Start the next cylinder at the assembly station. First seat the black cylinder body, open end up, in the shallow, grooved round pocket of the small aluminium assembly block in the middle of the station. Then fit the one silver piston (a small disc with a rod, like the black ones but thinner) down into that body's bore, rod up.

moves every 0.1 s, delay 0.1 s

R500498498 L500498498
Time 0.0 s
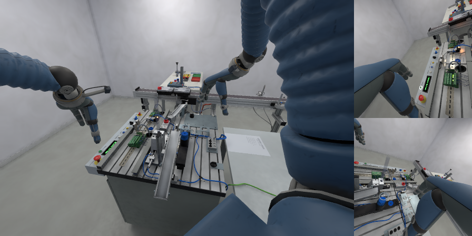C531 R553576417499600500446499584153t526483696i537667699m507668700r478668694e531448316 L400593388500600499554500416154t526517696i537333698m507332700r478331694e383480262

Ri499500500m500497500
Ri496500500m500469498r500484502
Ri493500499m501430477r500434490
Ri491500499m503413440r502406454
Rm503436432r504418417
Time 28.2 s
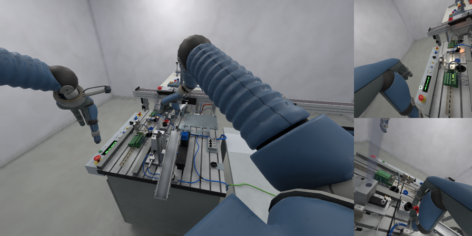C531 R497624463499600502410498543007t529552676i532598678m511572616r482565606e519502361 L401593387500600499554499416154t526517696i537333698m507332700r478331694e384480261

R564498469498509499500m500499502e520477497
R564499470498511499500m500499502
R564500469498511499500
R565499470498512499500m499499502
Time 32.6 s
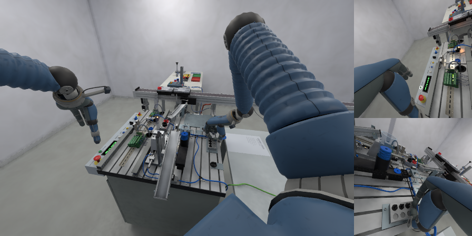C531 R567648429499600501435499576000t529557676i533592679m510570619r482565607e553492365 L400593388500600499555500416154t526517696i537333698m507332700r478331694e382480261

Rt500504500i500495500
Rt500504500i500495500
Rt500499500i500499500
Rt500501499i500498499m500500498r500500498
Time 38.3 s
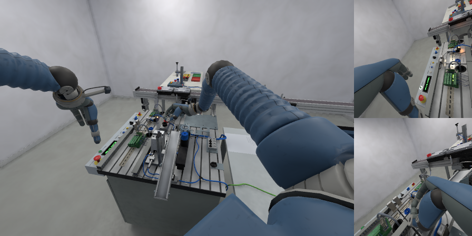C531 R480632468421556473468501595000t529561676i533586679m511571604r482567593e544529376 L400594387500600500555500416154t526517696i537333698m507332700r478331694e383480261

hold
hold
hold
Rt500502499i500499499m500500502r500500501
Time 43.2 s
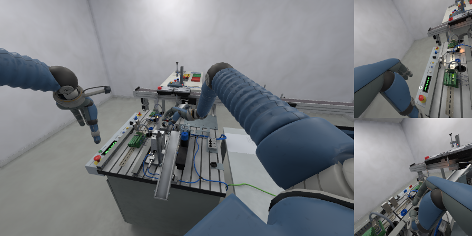C531 R479636468420557485476491597005t529553676i532598678m511570619r482565607e545524375 L400593387500600499554499416154t526517696i537333698m507332700r478331694e383480261

R501464496503497485500
R502465495504495480500
R504469495504495478500
R506473494505495477500
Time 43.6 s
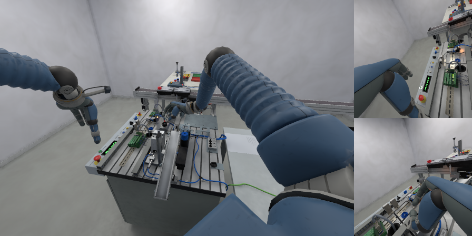C531 R480625467430570485472493596005t529553676i532597678m511570619r482565607e537508369 L400593387500600499554499416154t526517696i537333698m507332700r478331694e383480261

R507476494505495477500
R509477492505495477500
R511478492505495478500
R512479491504496481500
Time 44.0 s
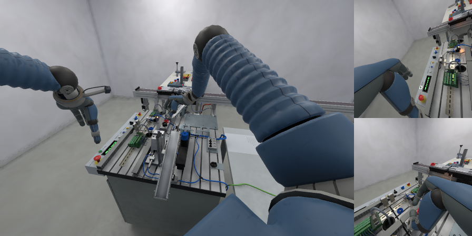C531 R484619466452586486466496594005t529553676i532597678m511570619r482565607e525496361 L400593387500600499554499416154t526517696i537333698m507332700r478331694e383480261

R512482492504496484500
R509487494
R505493497501498494500
R502497498
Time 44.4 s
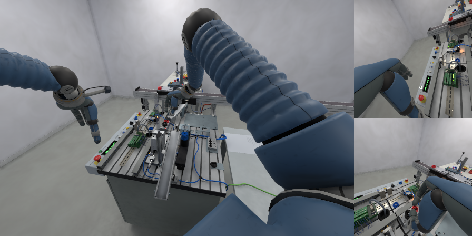C531 R489614464467594488462498593005t529553676i532597678m511570619r482565607e519491356 L400593387500600499555499416154t526517696i537333698m507332700r478331694e383480261

hold
hold
hold
hold
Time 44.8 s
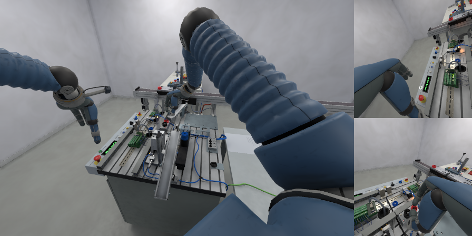C531 R489614464468594487462500592005t529553676i532597678m511570619r482565607e518491356 L400593387500600499555500416154t526517696i537333698m507332700r478331694e383480261

hold
R500498498
hold
hold
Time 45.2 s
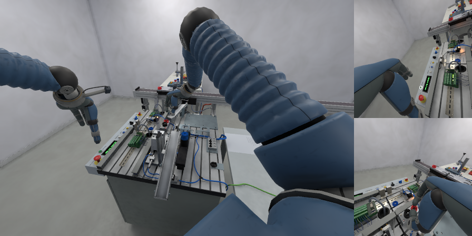C531 R489614464469594487462499592005t529553676i532597678m511570619r482565607e518491356 L400593387500600499555500416154t526517696i537333698m507332700r478331694e383480261

hold
hold
hold
hold
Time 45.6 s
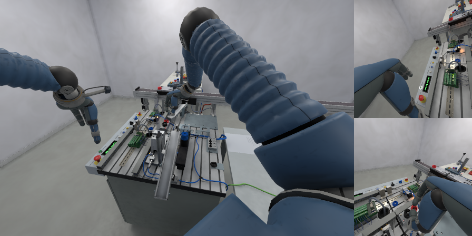C531 R489614464469594487462499592005t529553676i532597678m511570619r482565607e518491356 L400593388500600499554500416154t526517696i537333698m507332700r478331694e383480261

done
